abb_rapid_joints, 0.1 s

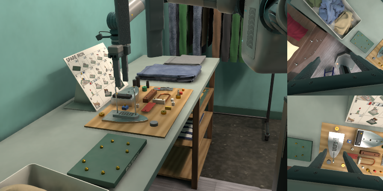R joints 100 33 -112 102 -85 72 80, 606 -168 187, 0 0 -100, -24 -97 0, 68. L joints 134 75 -103 110 -69 113 -112, 444 480 470, 0 0 -100, 50 -86 0, 128. Torso joints 780. Base. Camera 376 1002 565, 11 -93 -35, -99 -10 -4
T_ROB_R: MoveAbsJ [99.9,33.3,-112.2,101.6,-85.0,72.0,80.0], vmax, fine, tool0;
T_ROB_R: g_MoveTo 67.6;
T_ROB_L: MoveAbsJ [133.5,74.7,-103.3,109.9,-68.8,112.7,-111.6], vmax, fine, tool0;
T_ROB_L: g_MoveTo 128.0;
Set_torso [780.5];
Set_base [0.0,0.0,0.0];

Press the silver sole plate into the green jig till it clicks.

T_ROB_R: MoveAbsJ [99.6,33.2,-112.4,101.7,-85.4,71.7,80.2], vmax, fine, tool0;
Set_base [-0.2,-0.2,0.0];
